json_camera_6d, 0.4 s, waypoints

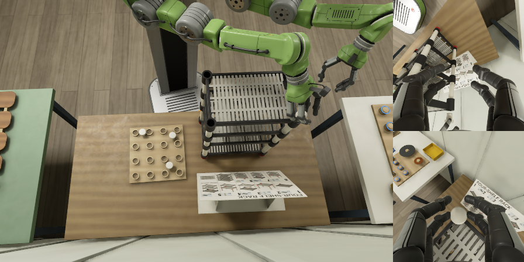R 358 -52 821, 43 66 62, -68 69 -26, 23, tips 18 -19 147, 18 19 147, -18 22 147, -18 -22 147. L 508 -186 955, -30 65 70, 80 57 -18, 52, tips 18 34 147, 18 -34 147, -18 -34 147, -18 34 147. Base. Camera 1266, 2 -33 -94
{"right": {"position": [0.358, -0.052, 0.821], "rotation": [0.595, 0.304, -0.744, -0.677, 0.688, -0.261], "gripper": 0.023, "thumb": [0.018, -0.019, 0.147], "index": [0.018, 0.019, 0.147], "middle": [-0.018, 0.022, 0.147], "ring": [-0.018, -0.022, 0.147]}, "left": {"position": [0.508, -0.186, 0.955], "rotation": [0.515, -0.507, 0.691, 0.804, 0.565, -0.185], "gripper": 0.052, "thumb": [0.018, 0.034, 0.147], "index": [0.018, -0.034, 0.147], "middle": [-0.018, -0.034, 0.147], "ring": [-0.018, 0.034, 0.147]}, "base": [0.000, 0.000, 0.000]}

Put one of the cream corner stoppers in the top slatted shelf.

{"right": {"position": [0.358, -0.051, 0.822], "rotation": [0.592, 0.301, -0.748, -0.677, 0.689, -0.258], "gripper": 0.023, "thumb": [0.018, -0.019, 0.147], "index": [0.018, 0.019, 0.147], "middle": [-0.018, -0.005, 0.136], "ring": [-0.018, 0.004, 0.137]}, "left": {"position": [0.508, -0.185, 0.955], "rotation": [0.516, -0.507, 0.691, 0.804, 0.566, -0.185], "gripper": 0.052, "thumb": [0.018, 0.034, 0.147], "index": [0.018, -0.034, 0.147], "middle": [-0.018, -0.034, 0.146], "ring": [-0.018, 0.034, 0.146]}, "base": [0.000, 0.000, 0.000]}
